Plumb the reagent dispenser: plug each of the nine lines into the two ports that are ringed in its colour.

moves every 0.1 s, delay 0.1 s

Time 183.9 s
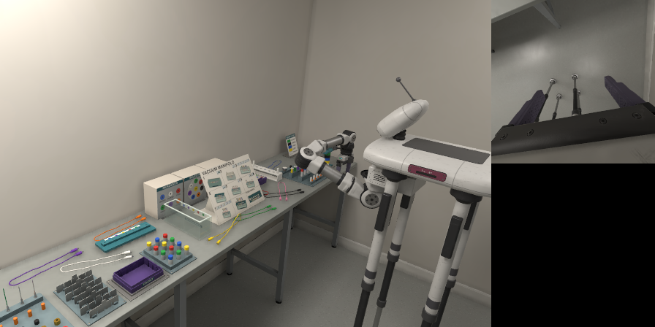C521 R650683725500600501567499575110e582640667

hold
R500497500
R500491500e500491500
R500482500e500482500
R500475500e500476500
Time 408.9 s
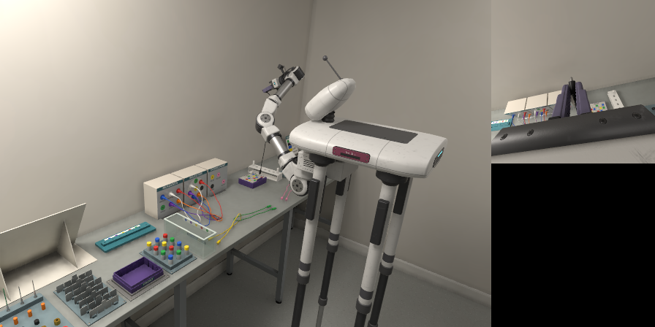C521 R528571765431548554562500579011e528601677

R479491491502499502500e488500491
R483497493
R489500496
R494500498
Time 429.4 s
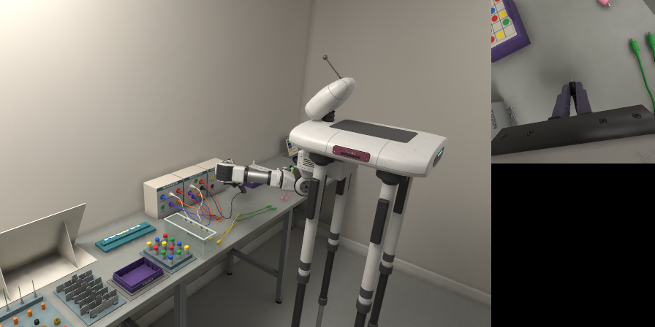C521 R507721737543586526549501413012e486649637

R488492500497546516500
R488492500499546516500
R488493501501547514500
R486495501503548511500
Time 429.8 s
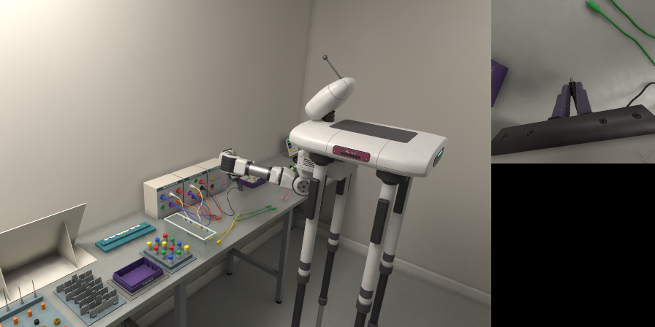C521 R503718737530595496485501401012e491644652

R486497501503549507500
R485498501502550503500
R485499501501551500500
R485500501500551499500
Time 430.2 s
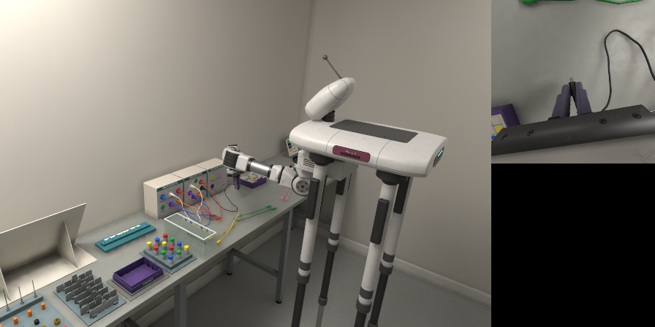C521 R497716737513598484424500434012e494644659

R484500501500551500500
R485500501500551500500
R484500500500551499500
R484500501500551499500
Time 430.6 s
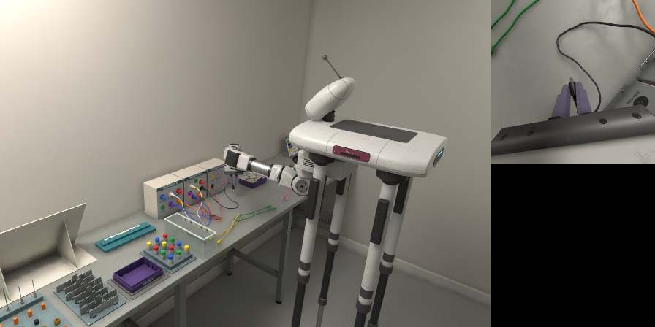C521 R491717737499598479400499501012e495643661

R484500501499551500500
R485500501497550502500
R486500501496549504500
R486500501494548507500
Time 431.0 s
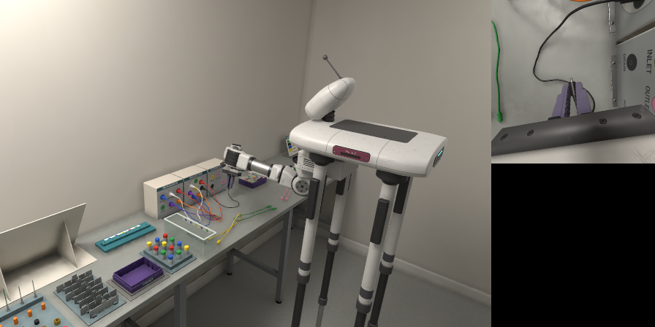C521 R484717737483597483426499567012e494641659

R486500501494547511500
R486500501495546514500
R486500501497546515500
R486499501500546515500
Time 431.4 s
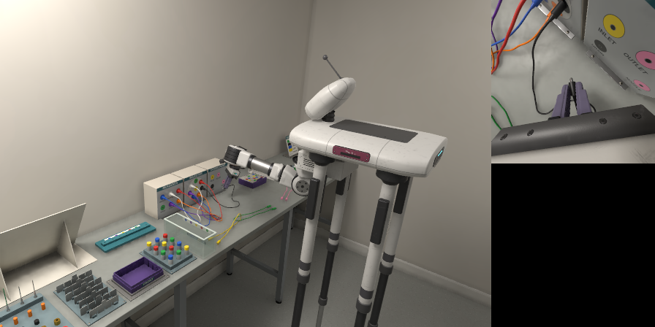C521 R478717737459591494484499599012e493636654

R486500501503545514500e489489464
R486501502504542512500
R485503504505536510500
R484506509505525507500
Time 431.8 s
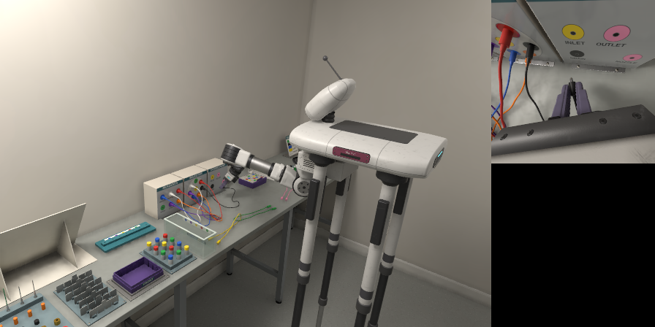C521 R472717737447581526545500589012e490632640

R484510511503515504500
R486509511501507502500
R490506508
R495503505
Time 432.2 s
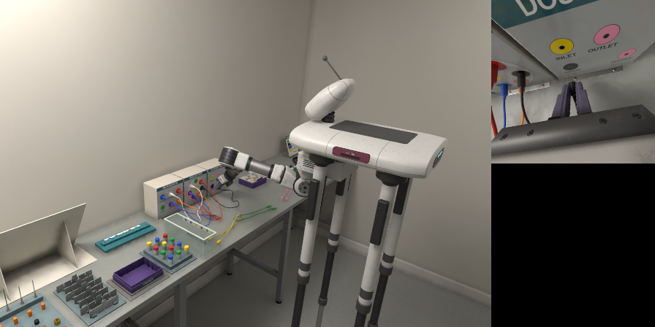C521 R466720741449576539562501579012e489635638

hold
hold
hold
R499499501
R499499503
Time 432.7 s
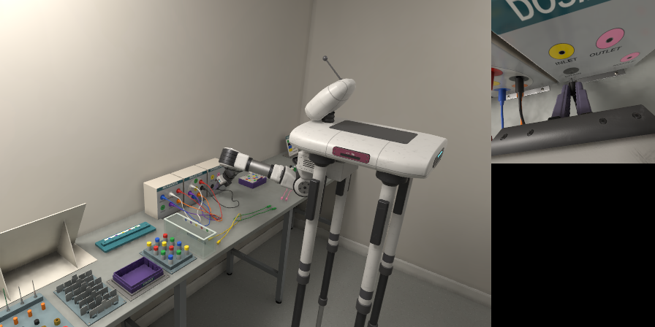C521 R465720742449576539561500579012e489636639

R498499504
R497499504
R496500504
R496500504
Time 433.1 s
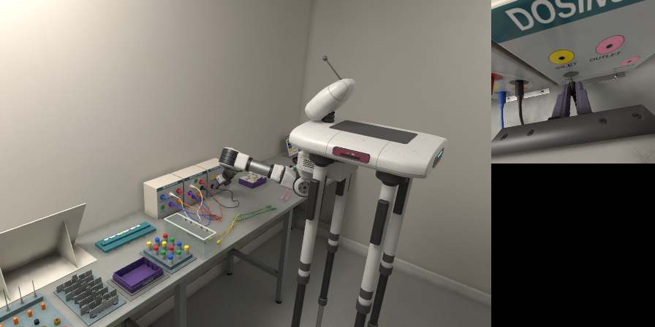C521 R463720743449576539561500579012e489636640

R496501504
R495500504
R495500504
R495500504
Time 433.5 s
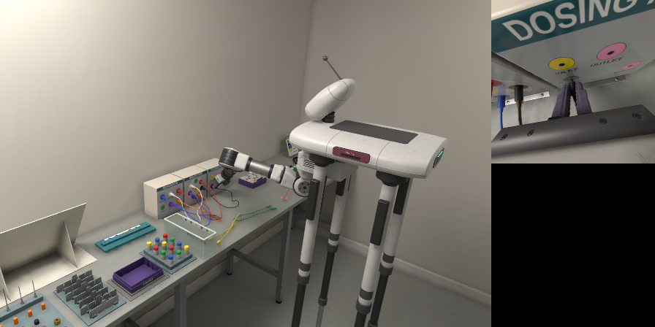C521 R462720745449577539561500579012e489637641

R494500504
R493500505
R491500506
R491501507
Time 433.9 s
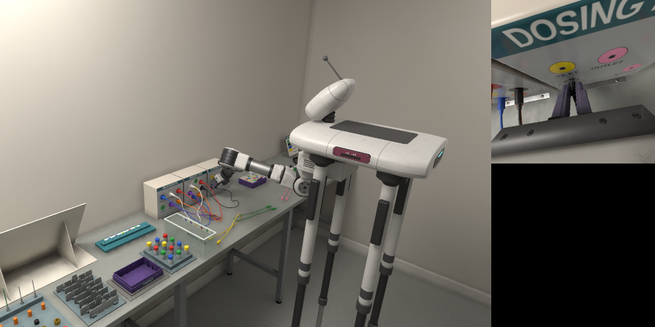C521 R461720746450577539561500579012e489637642

R492500506
hold
hold
R496500503
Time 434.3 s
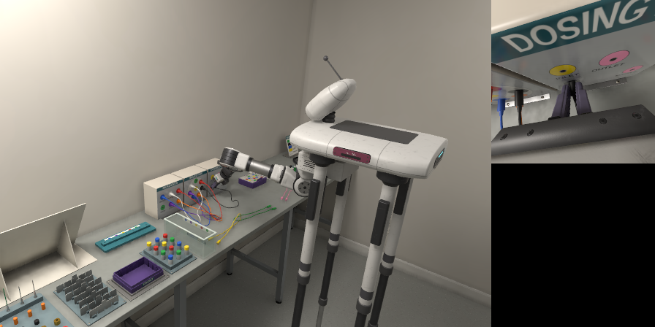C521 R461720745450578538561500579012e489637642

R500500500502500501514
R501500499
hold
hold
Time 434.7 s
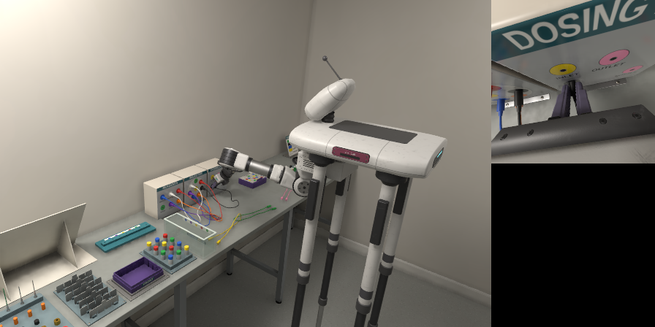C521 R461720745449576539561500579012e489637642

hold
hold
hold
hold
R503496498500500500503
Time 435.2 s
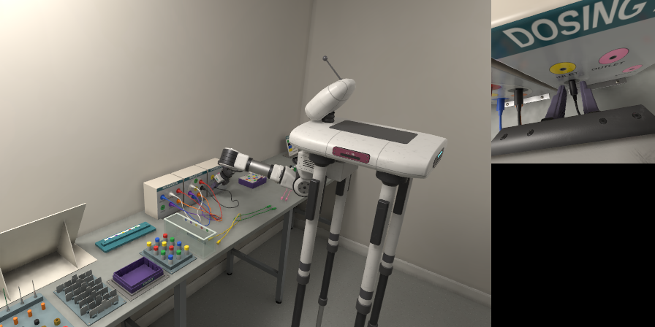C521 R461720745449576540561500579029e489637641

R506492494
R511486487500499500500
R514483479499497500500
R513485467499491499500
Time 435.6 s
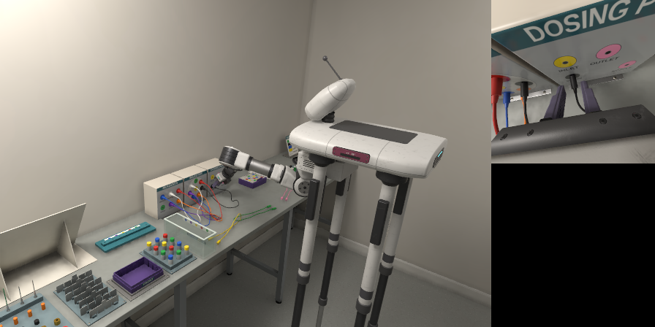C521 R466715740448576538560500580029e489632637

R510490456498485497500
R506495445498479496500e496497472
R503499438497475495500e494505467
R502502433498473495500e496503466
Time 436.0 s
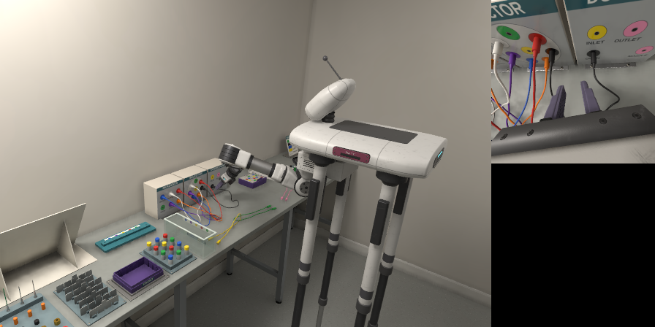C521 R470713719444580522536500593029e489629626

R502502432498472495500
R502502432498472494500
R501502433499472494500
R501502432500472494500
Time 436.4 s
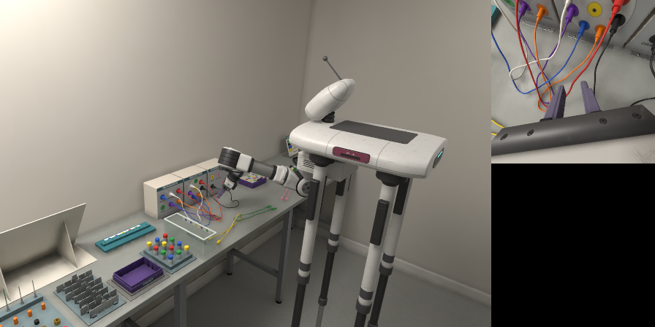C521 R472713692446584500498499600029e490627612

R502503432500472494500e502513451
R502502433500472494500e504517448
R502503433501472494500e510511449
R501502433501472495500
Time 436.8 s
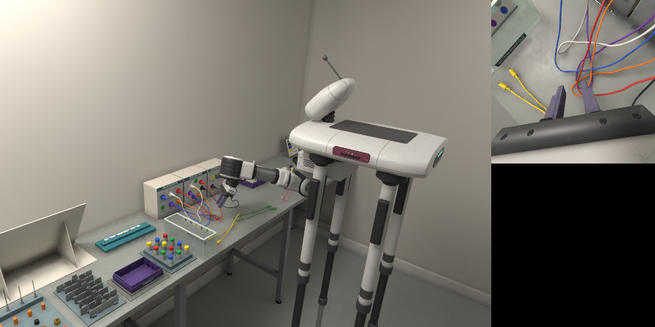C521 R474714664457589482460499592029e493630591

R502502433502472495500
R502502433503473495500
R501502434503473496500
R501501437503474496500
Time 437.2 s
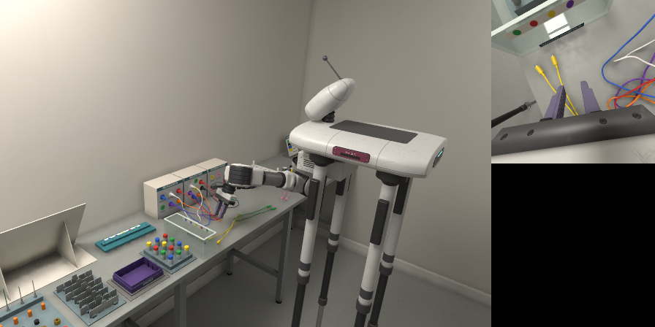C521 R476715636472592472428499569029e505630570

R501501443503477497500
R501501456502482498500
R501501471501488498500e519502478
R501501486501494499500
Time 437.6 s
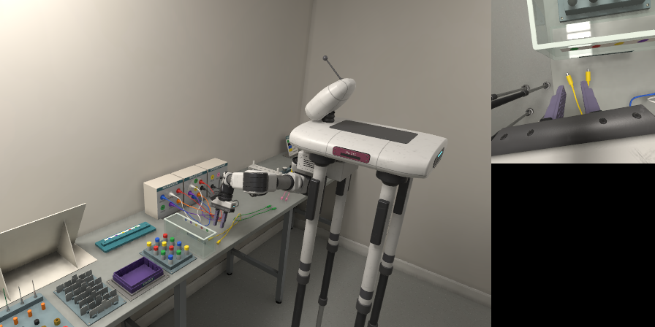C521 R478716617484594470412500547029e517629556

R500501495
hold
hold
R500509500494498503500
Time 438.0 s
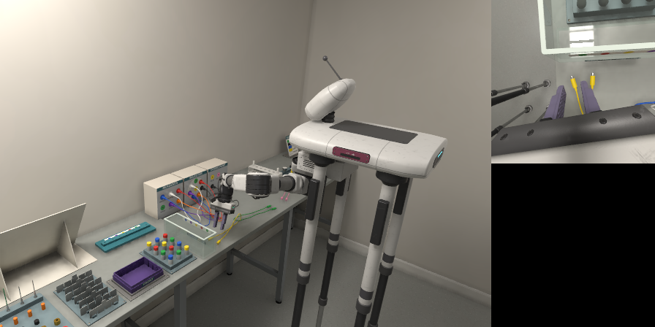C521 R478716616484594470411500546029e518630555

R500520499488497506500
R501532499482496510500
R501537498479495511500
R501533498483496509500
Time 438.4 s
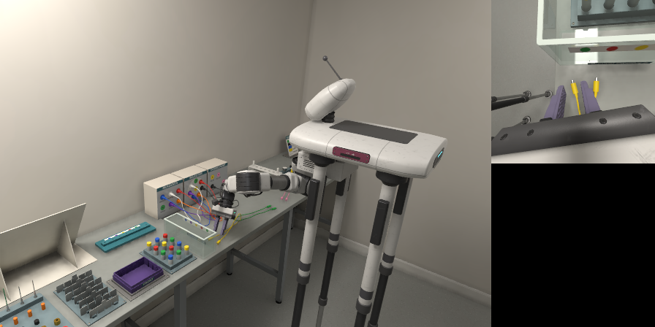C521 R478727615477583449409500541029e504635569

R501526499490498505500
R501517499
R501510500499500501471
R500505500
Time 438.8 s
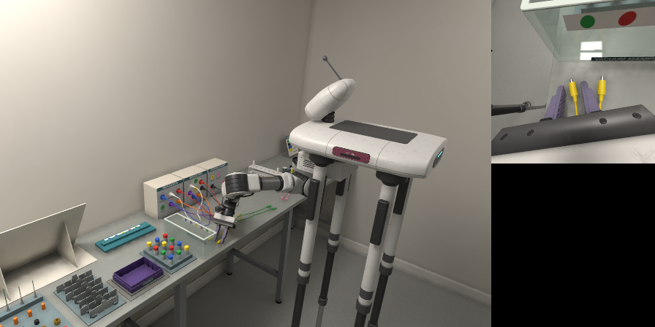C521 R478735615475576441408500539028e498641576

hold
hold
hold
hold
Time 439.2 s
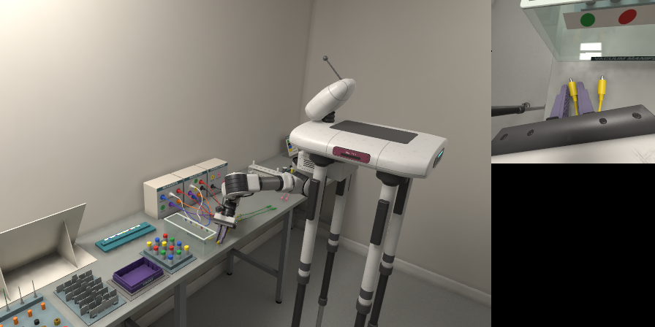C521 R478735615474576440408499539012e498641576

hold
hold
hold
hold
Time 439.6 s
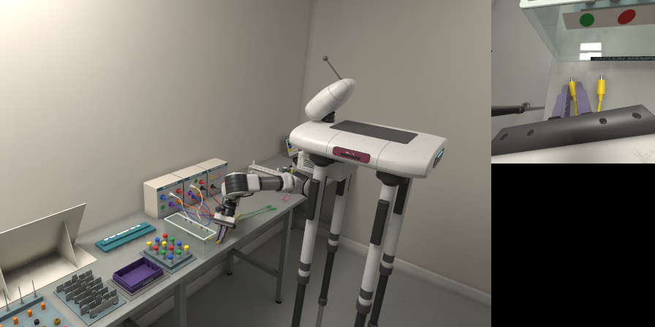C521 R478735615474576440408499539012e498641576

hold
hold
R501498499
R501492500e503496496
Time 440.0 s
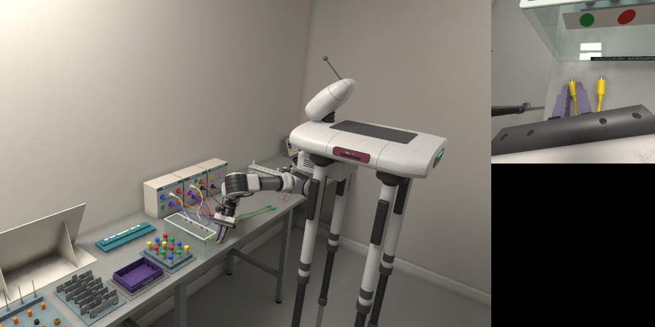C521 R479735615474576440408499539012e498641576

R500479503500502499500e505487494
R501468507500505499500
R502457513501510500500
R503450520501515500500
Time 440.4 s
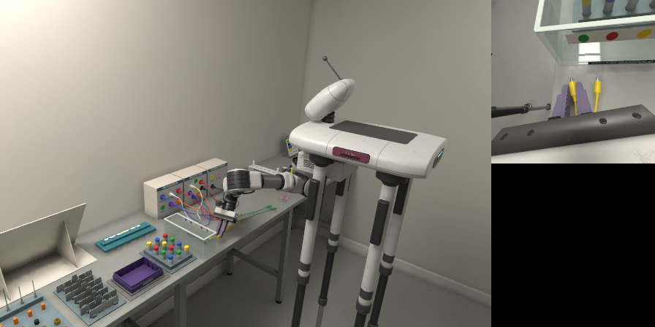C521 R479723618471577443411500546012e501632575

R504445527501520499500e513462502
R506443534500523499500e511472498
R506442536501525499500e512482494
R506442536501527499500e513485492
